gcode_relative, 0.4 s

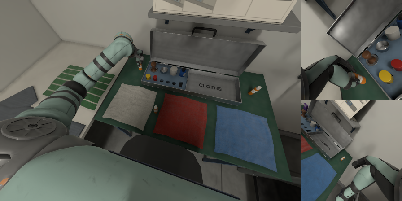R 297 -458 324, 0 0 -100, 100 0 0, 81, tips 13 -10 103, 18 89 104, 3 90 105. L 572 243 112, 0 0 -100, -100 0 0, 16, tips 13 -25 105, 18 -52 105, 3 -54 105. Base. Head 17 54. Camera 128 21 542, 44 17 -88, 29 -96 -4

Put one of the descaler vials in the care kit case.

T2 G91 G1 X-18.4 Y-61.9 Z1.3 A0.1 B-0.1 C-1.0 S0.9
T2 M100 (thumb) 1.0 -1.6 -0.1
T2 M100 (index) -0.7 1.2 0.0
T2 M100 (middle) 0.5 1.0 0.0
